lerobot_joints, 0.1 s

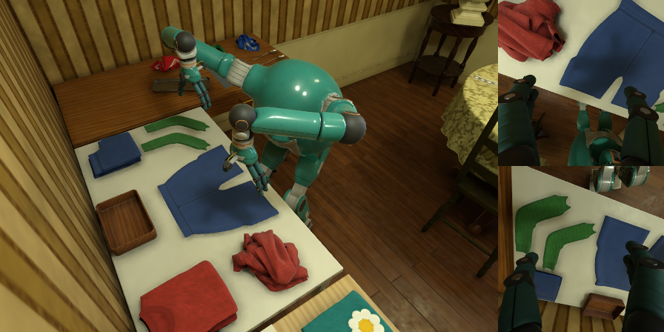R joints 154 100 -81 127 128 -106 -26, 347 -271 229, 0 0 -100, 0 100 0, 126, tips 0 -75 146, 12 74 147, -12 74 147. L joints 147 62 -90 84 -64 98 -37, 550 149 213, 0 0 -100, 0 -100 0, 126, tips 0 75 145, 12 -74 147, -12 -74 147. Torso joints 314. Base. Camera 1082 591 958, -55 -44 -71, -62 79 -1
{"right_j1.pos": 153.6, "right_j2.pos": 99.7, "right_j3.pos": -81.1, "right_j4.pos": 126.6, "right_j5.pos": 128.1, "right_j6.pos": -106.0, "right_j7.pos": -25.5, "right_grip.pos": 100, "right_thumb_x.pos": 0.0, "right_thumb_y.pos": -74.9, "right_thumb_z.pos": 145.6, "right_index_x.pos": 11.5, "right_index_y.pos": 73.6, "right_index_z.pos": 146.7, "right_middle_x.pos": -11.5, "right_middle_y.pos": 73.6, "right_middle_z.pos": 146.7, "left_j1.pos": 146.8, "left_j2.pos": 62.1, "left_j3.pos": -90.3, "left_j4.pos": 83.7, "left_j5.pos": -63.6, "left_j6.pos": 98.1, "left_j7.pos": -37.1, "left_grip.pos": 100, "left_thumb_x.pos": 0.0, "left_thumb_y.pos": 75.1, "left_thumb_z.pos": 145.4, "left_index_x.pos": 11.5, "left_index_y.pos": -74.0, "left_index_z.pos": 146.6, "left_middle_x.pos": -11.5, "left_middle_y.pos": -74.0, "left_middle_z.pos": 146.6, "t1.pos": 314.1, "forward.pos": 0.0, "left.pos": 0.0, "turn_left.pos": 0.0}

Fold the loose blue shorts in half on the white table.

{"right_j1.pos": 153.7, "right_j2.pos": 99.6, "right_j3.pos": -81.0, "right_j4.pos": 126.8, "right_j5.pos": 128.3, "right_j6.pos": -106.0, "right_j7.pos": -25.3, "right_grip.pos": 100, "right_thumb_x.pos": 0.0, "right_thumb_y.pos": -74.9, "right_thumb_z.pos": 145.6, "right_index_x.pos": 11.5, "right_index_y.pos": 73.6, "right_index_z.pos": 146.8, "right_middle_x.pos": -11.5, "right_middle_y.pos": 73.6, "right_middle_z.pos": 146.8, "left_j1.pos": 146.9, "left_j2.pos": 62.4, "left_j3.pos": -90.3, "left_j4.pos": 84.1, "left_j5.pos": -63.6, "left_j6.pos": 98.1, "left_j7.pos": -36.9, "left_grip.pos": 100, "left_thumb_x.pos": 0.0, "left_thumb_y.pos": 75.1, "left_thumb_z.pos": 145.4, "left_index_x.pos": 11.5, "left_index_y.pos": -74.0, "left_index_z.pos": 146.6, "left_middle_x.pos": -11.5, "left_middle_y.pos": -74.0, "left_middle_z.pos": 146.6, "t1.pos": 314.1, "forward.pos": 14.1, "left.pos": -18.9, "turn_left.pos": 0.0}
